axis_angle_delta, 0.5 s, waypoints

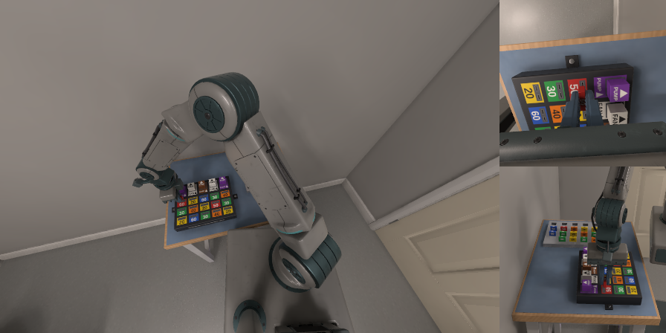R 312 428 75, 0 -1 -100, 98 19 0, 8. Camera -3 148 710, 59 -3 -81, -5 -100 0

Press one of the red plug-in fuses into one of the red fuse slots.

position: 0.1 -0.1 -1.1; rotation: 0.63 0.65 -0.42 0.2; gripper: 0.0
